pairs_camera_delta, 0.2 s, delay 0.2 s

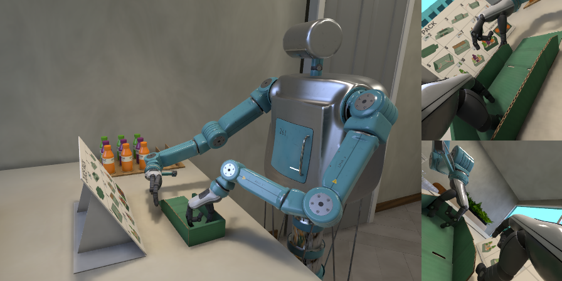R -192 210 1046, 8 87 -48, 11 -49 -86, 42, tips 15 7 119, 15 86 119, 6 44 74. L -38 281 993, -3 96 29, 99 -1 13, 18, tips 15 -24 124, 15 -71 125, 6 -43 74. Base. Camera 1408, 2 -96 -27

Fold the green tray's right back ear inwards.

R: position x=+38 y=+10 z=+14 rotation rx=+0.2 ry=-0.1 rz=-0.1 grip=-1 thumb thumb_x=+0 thumb_y=+0 thumb_z=-1 index index_x=+0 index_y=+1 index_z=+0 middle middle_x=+0 middle_y=+0 middle_z=+0 | L: position x=+6 y=+19 z=+0 rotation rx=-1.0 ry=-0.1 rz=-2.0 grip=-1 thumb thumb_x=+0 thumb_y=+0 thumb_z=+0 index index_x=-1 index_y=+3 index_z=+1 middle middle_x=+0 middle_y=+0 middle_z=+0 | base forward=+0 left=+0 turn_left=+0.0
